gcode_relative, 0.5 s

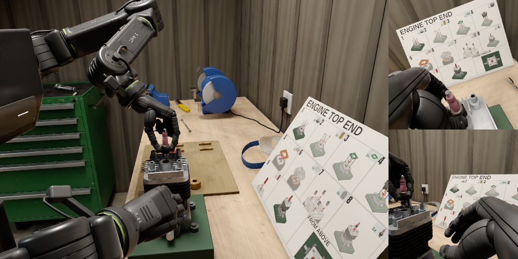R 481 -98 175, -18 76 -63, 79 49 36, 11, tips 13 27 105, 18 51 105, 3 51 105, -10 52 102, -23 53 92. L 459 44 221, 15 -34 -93, -91 -42 1, 7, tips 13 -26 104, 13 -54 105, 5 -38 53, -9 -36 47, -18 -35 43. Base. Camera 625 -479 462, -18 92 -35, 98 18 -4

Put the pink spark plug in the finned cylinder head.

T2 G91 G1 X-1.0 Y0.3 Z-7.0 A-0.2 B-0.7 C0.0 S0.0
T2 M100 (thumb) 0.1 1.9 0.5
T2 M100 (index) -0.2 -1.6 0.6
T2 M100 (middle) 0.0 0.0 1.3
